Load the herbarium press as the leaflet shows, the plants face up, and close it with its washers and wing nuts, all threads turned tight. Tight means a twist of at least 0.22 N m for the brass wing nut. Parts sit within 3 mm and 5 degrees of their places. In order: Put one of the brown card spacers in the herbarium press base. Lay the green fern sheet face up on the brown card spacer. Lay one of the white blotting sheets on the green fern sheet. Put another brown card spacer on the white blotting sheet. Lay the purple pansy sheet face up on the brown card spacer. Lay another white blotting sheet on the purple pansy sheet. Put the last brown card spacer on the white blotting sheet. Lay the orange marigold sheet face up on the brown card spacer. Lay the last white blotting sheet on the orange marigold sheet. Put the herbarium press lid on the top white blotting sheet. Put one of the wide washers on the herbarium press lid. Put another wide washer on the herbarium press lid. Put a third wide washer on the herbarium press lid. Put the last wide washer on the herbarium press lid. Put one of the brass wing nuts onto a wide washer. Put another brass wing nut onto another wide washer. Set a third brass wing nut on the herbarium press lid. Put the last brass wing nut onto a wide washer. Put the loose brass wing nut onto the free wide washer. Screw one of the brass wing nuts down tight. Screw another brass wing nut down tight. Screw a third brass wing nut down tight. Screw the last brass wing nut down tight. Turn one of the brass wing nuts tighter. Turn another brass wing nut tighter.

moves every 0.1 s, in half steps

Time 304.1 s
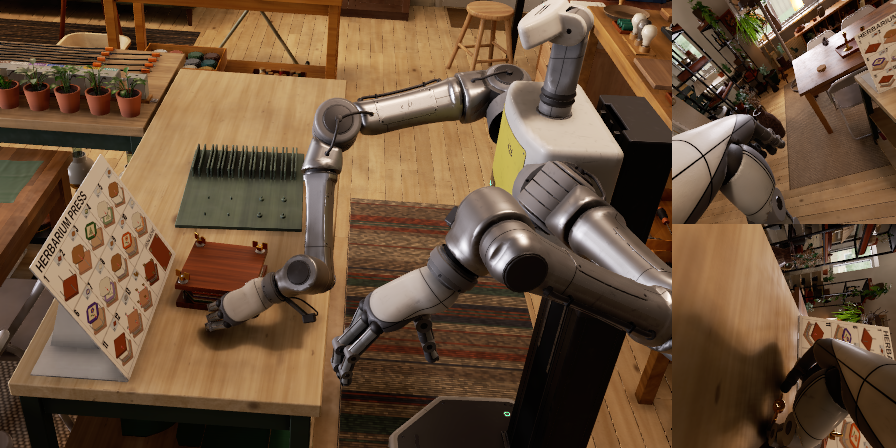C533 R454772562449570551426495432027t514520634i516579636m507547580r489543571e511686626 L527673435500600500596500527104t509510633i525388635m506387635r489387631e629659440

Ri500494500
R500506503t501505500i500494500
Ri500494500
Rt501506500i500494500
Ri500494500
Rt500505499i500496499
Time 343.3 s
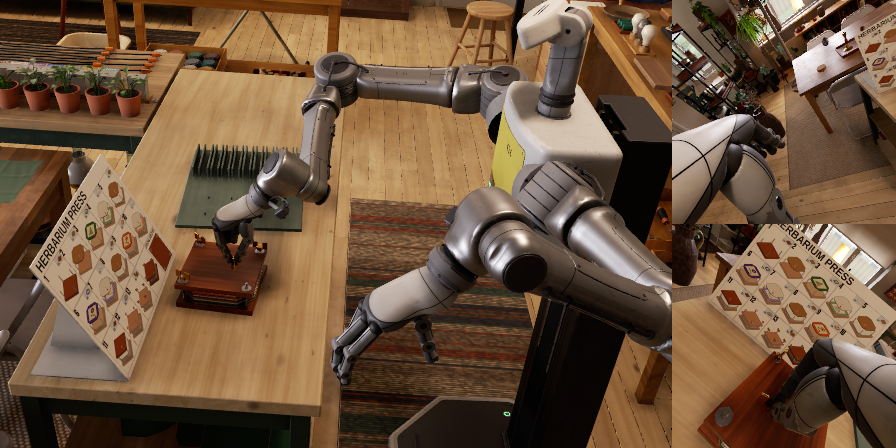C533 R458746586500600500400500492000t517542634i519557636m507547570r489545562e511679673 L527673435500600500596500527104t509510633i525388635m506387635r489387631e629659440

R501488501t501511496m500501498r500501498
Re497488494
hold
hold
R510500493
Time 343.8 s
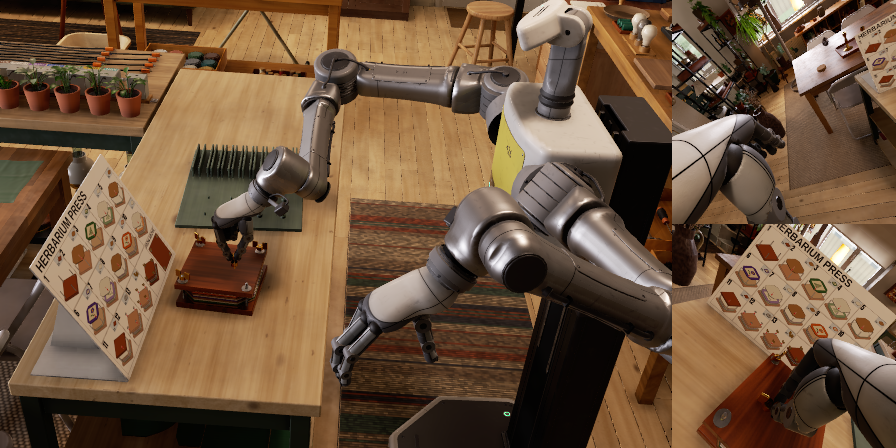C533 R458745586500600500400500493000t517542634i519557636m507548568r489546560e510677673 L527673435500600500596500527104t509510633i525388635m506387635r489387631e629660440

R519502485
R528502474
R532502470
R529502472
R522502479
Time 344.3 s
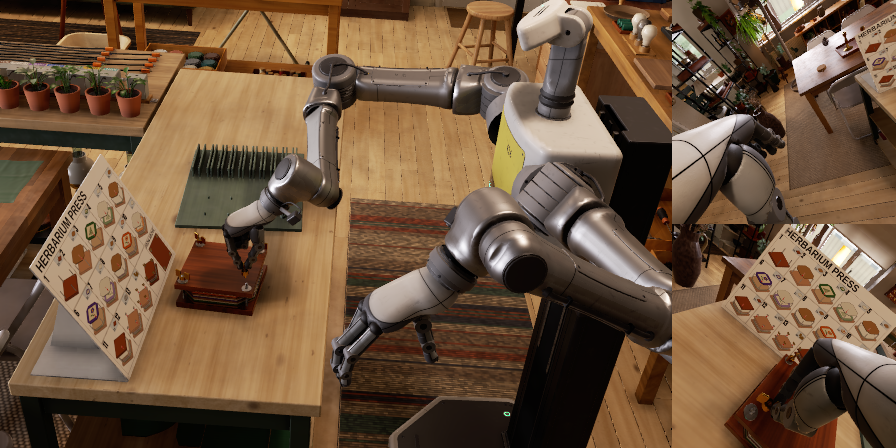C533 R465746578500600500400500492000t517542634i519557636m507548568r489546560e509679668 L527673435500600501596500527104t509510633i525388635m506387635r489387631e629660440

R512502492
hold
hold
hold
R503506500498500504500
R504510499497500508500
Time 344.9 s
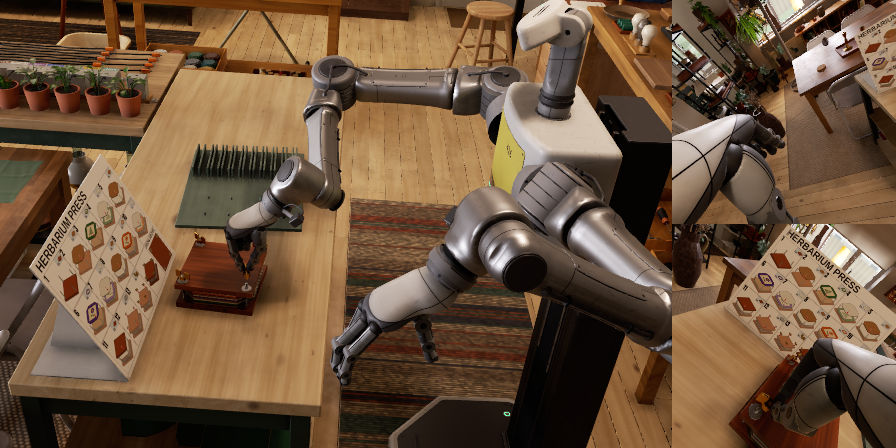C533 R466746578499600500400499492000t517542634i519557636m507548568r489546560e509680667 L527673435500600500596500527104t509510633i525388635m506387635r489387631e629660440

R503512500497500511500
R503514500497500511500
R504514502
R504510502
R501504501499500501500
